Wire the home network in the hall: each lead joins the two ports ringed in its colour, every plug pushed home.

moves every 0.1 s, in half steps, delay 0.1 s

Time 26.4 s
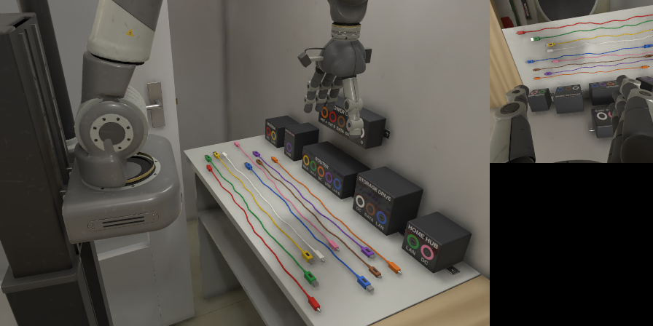C527 R552579465500600500474500597152t500408676i530590678m500590678r470590678e469471427

hold
R500506500
R500518500e500518500
R500534500e498536499
R500546500e500544500
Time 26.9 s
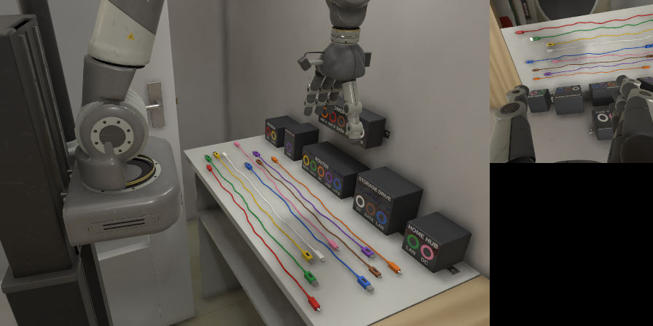C527 R552584465500600500474500597152t500408676i530590678m500590678r470590678e470475427

R500550500e502542501
R500548500e502542501
R500540500e500540500
R500536500e498538499
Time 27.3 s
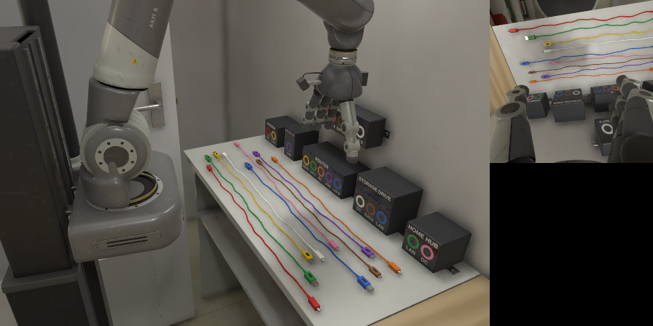C527 R552594465500600500474500597152t500408676i530590678m500590678r470590678e470484428

R500528500e496538498
R500514500e495526498
hold
hold
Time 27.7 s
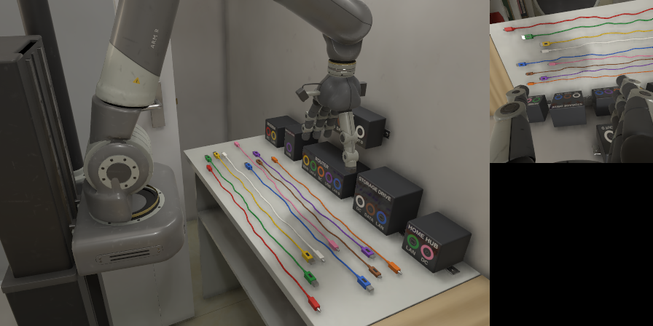C527 R552598465500600500474500597152t500408676i530590678m500590678r470590678e469489427

hold
hold
hold
Ri500505498r500505498
Ri500516492r500516492
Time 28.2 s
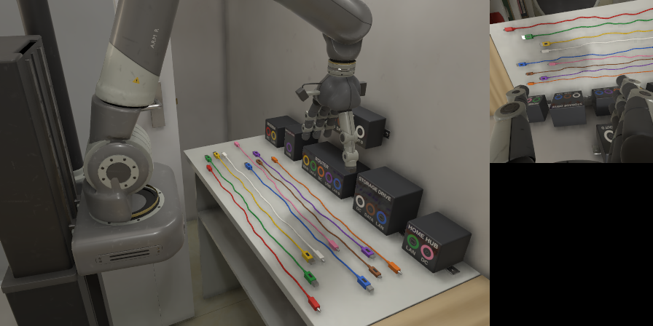C527 R552598465500600500474500597152t500408676i530591678m500590678r470591678e469489427

Ri500522488r500522488
Ri500522486r500522486
Ri500516489r500516489
Ri500512491r500512491
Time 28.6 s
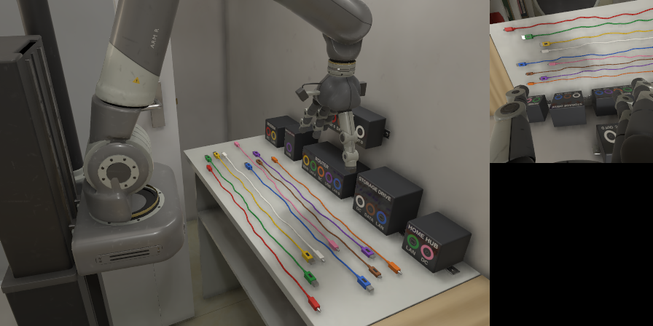C527 R552598465500600500474500597152t500407676i530616664m500590678r470616664e469489427

Ri500508494r500508494
Ri500505496r500505496
Rt500503500m500497500
R493496506t500512500i500501499m500489500r500501499
R486492511501498498500m500489500
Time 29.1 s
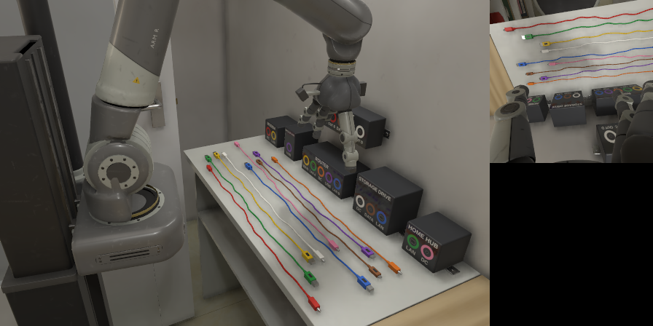C527 R552598465500600500475500597152t500409676i530624657m500588678r470624657e469489427

R483490514t500510499m500490499
R482488516t500508499m500490499
R482490516501498498500t500507500m500489500
R482490516t500507500m500488500
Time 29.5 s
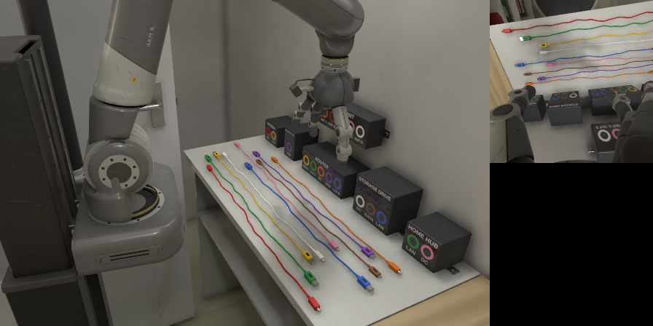C527 R548595469501600501473500596126t500423676i530625657m500572678r470624657e465488427

R481490513501498498500t500507500m500488500
R483490514501498498500t500507500m500488500
R482490516501498498500t500508500m500488500
R482490516501496498500t500508500m500488500
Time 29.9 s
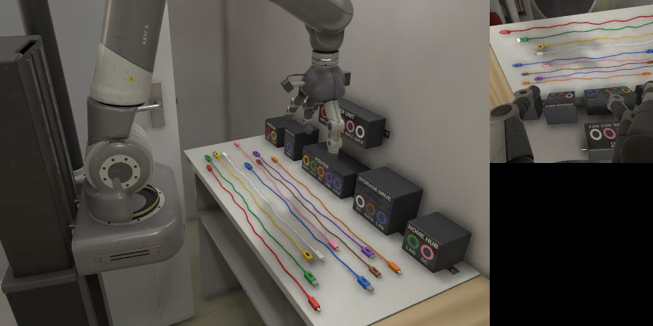C527 R544593472503600501472500596104t500430676i530625657m500558678r470625657e461487427

R483490514502496496500t500509499m500488496
R483490514t500509500m500488491
R482488516501498498500t500510500m500487484
R482490516499496497500t500510500m500488486
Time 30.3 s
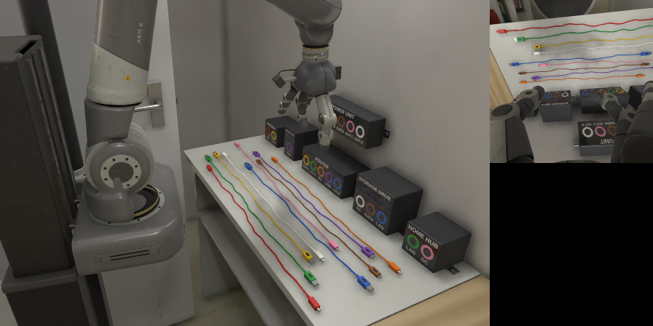C527 R540591475505600502470500595078t500440676i530625657m500541671r470625657e457486426

R483490514502496496500t500510500m500489492
R483488514502498496500t500511494m500490497
R483490514501498498500t500512488m500489499
R482490516501496498500t500512485m500494500
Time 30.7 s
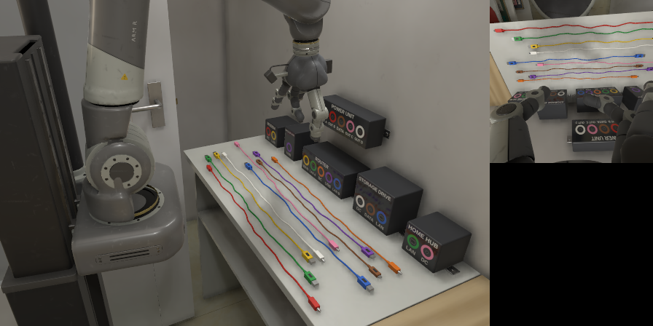C527 R536589479508600503468500595051t500453673i530625657m500527660r470625657e453485425

R482490516502496496500t500512487m500495500
R483490514502498496500t500510492
R483490514501498498500t500507497
R482490516501496498500t500505500
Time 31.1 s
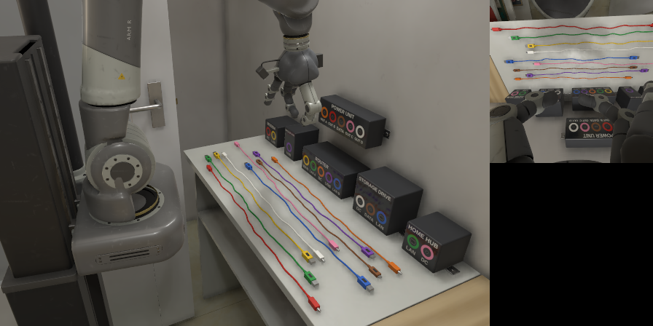C527 R532586482510599504465500594030t500468658i530625657m500521660r470625657e449485424

R480490515502496496500t500505501
R482490516t500503500
R483488514501498498500t500505498i500498502m500493497r500498502
R484490515501498498500t500503500i500501500m500500499r500501500
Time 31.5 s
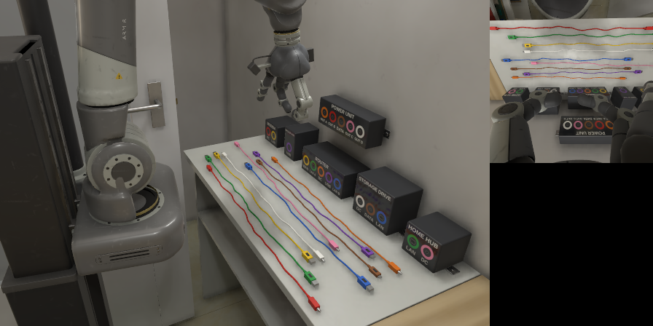C527 R528584486512599505463500593024t500472658i530624657m500520660r470624657e446485423

R483490514501498498500t500504499i500499501m500496498r500499501
R482490516501496498500t500508497i500496504m500490495r500496504
R482490516502496496500t500502500i500500499m500503501r500500499
R483488514i500502498m500506503r500502498
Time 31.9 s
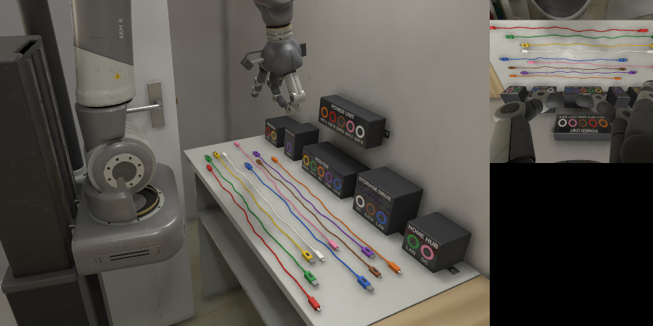C527 R524582489514599506461500592011t500478656i530621660m500513656r470621660e443484423

R483488514
R483490514501498498500t500499501
R483492514
R483492512
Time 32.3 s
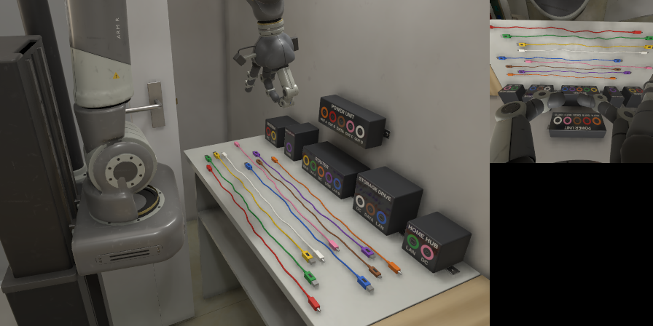C527 R520579492516599507460500592019t500477657i530624657m500520660r470624657e441484422

R491494509
hold
R500498500
R500500500
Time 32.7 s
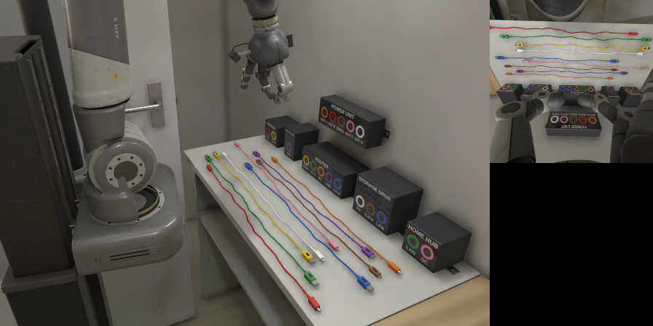C527 R518578494516599507460500592020t500477658i530624657m500520660r470624657e440484422

R500500500
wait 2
R513512486503512499500t500495500m500505500
R528526473504528500500
R540536459506546501500
